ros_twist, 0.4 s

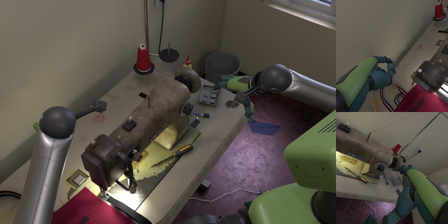R 521 1 1078, 0 0 -100, 91 42 0, 96, tips 15 -36 106, 21 129 108, 4 130 109, -13 130 105, -30 123 86. L 428 500 1139, 1 0 -100, -92 -39 -1, 0, tips 33 -78 95, 29 -110 122, 6 -40 64, -10 -37 59, -22 -37 54. Camera -173 336 1908, 64 -12 -76, -18 -98 1

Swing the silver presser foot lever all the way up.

right_twist: {linear: {x: 0.118, y: 0.030, z: -0.033}, angular: {x: -0.02, y: -0.15, z: 0.15}}
right_gripper: {position: 0.096}
right_thumb: {thumb_x: 0.000, thumb_y: 0.007, thumb_z: 0.006}
right_index: {index_x: 0.000, index_y: -0.009, index_z: 0.007}
right_middle: {middle_x: 0.000, middle_y: -0.004, middle_z: 0.004}
right_ring: {ring_x: 0.000, ring_y: -0.005, ring_z: 0.005}
right_little: {little_x: 0.002, little_y: -0.001, little_z: 0.003}
left_twist: {linear: {x: 0.015, y: 0.064, z: -0.135}, angular: {x: -0.04, y: -0.26, z: -0.53}}
left_gripper: {position: 0.000}
left_thumb: {thumb_x: 0.000, thumb_y: 0.000, thumb_z: 0.000}
left_index: {index_x: 0.000, index_y: 0.000, index_z: 0.000}
left_middle: {middle_x: 0.000, middle_y: 0.000, middle_z: 0.000}
left_ring: {ring_x: 0.000, ring_y: 0.000, ring_z: 0.000}
left_little: {little_x: 0.000, little_y: 0.000, little_z: 0.000}
